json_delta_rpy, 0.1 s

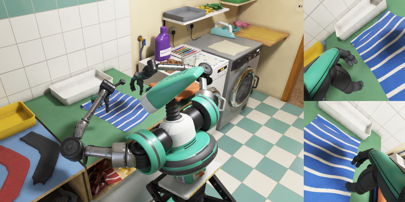R 524 -129 988, 1 6 -100, 100 -1 1, 50, tips 15 14 125, 24 79 125, 6 79 125, -10 40 66, -21 39 59. L 518 124 987, 2 -6 -100, -100 0 -2, 50, tips 15 -14 124, 23 -79 125, 6 -79 125, -10 -41 65, -21 -39 59. Base. Camera -481 728 1791, 60 -58 -55, -70 -72 0

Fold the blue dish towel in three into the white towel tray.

{"right": {"position": {"x": -4.7, "y": 0.3, "z": -0.8}}, "left": {"position": {"x": -4.8, "y": 0.2, "z": -0.8}}}
